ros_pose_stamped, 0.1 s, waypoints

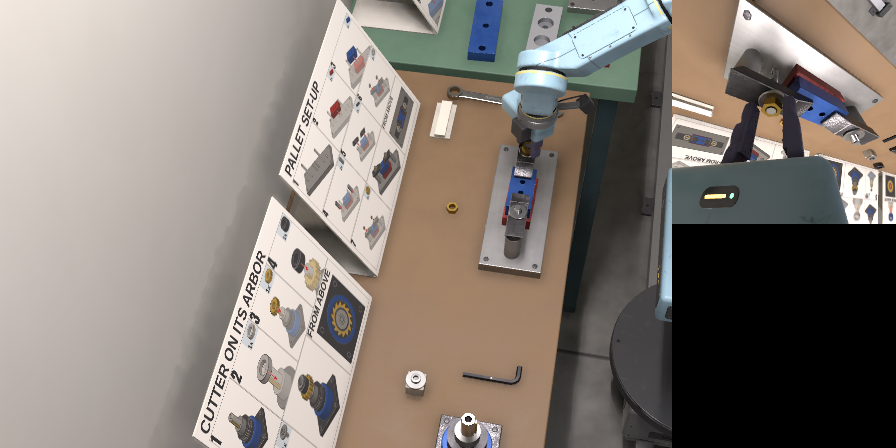R 450 85 111, 0 0 -100, -67 74 0, 29. Base. Camera 419 1350 1617, 19 -56 -81, -97 -22 -7
pose: {position: {x: 0.4503, y: 0.0855, z: 0.1113}, orientation: {x: 0.360, y: -0.933, z: 0.000, w: 0.001}}
gripper: {position: 0.0292}
base: {forward: 0.0000, left: 0.0000, turn_left: 0.000}

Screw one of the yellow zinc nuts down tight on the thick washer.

pose: {position: {x: 0.4474, y: 0.0809, z: 0.1114}, orientation: {x: 0.544, y: -0.839, z: 0.000, w: 0.001}}
base: {forward: 0.0000, left: 0.0005, turn_left: 0.000}
